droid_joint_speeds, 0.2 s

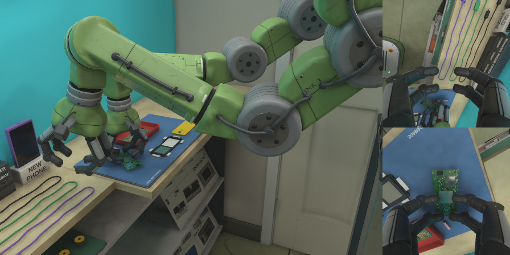R joints -33 21 23 52 139 115 113, 526 72 861, 5 -3 -100, 48 88 0, 20, tips 18 -18 131, 18 18 130, -18 11 128, -18 -12 128. L joints 13 -30 64 85 137 123 -39, 476 293 976, 32 8 -95, 90 28 32, 25, tips 18 21 131, 18 -21 131, -18 -20 131, -18 21 131. Torso joints 783. Camera 13 702 1325, 40 -81 -43, -90 -43 -2

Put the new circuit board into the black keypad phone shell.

[-0.01, -0.30, 0.33, 0.34, -0.18, 0.30, -0.20, 0.96, 0.000, 0.000, 0.000, 0.000, -0.014, -0.004, 0.000, -0.009, -0.005, 0.000, 0.009, -0.005, 0.00, -0.01, 0.00, 0.01, 0.00, 0.00, 0.00, 0.80, 0.000, 0.000, 0.000, 0.000, 0.000, 0.000, 0.000, 0.000, 0.000, 0.000, 0.000, 0.000, 0.000]
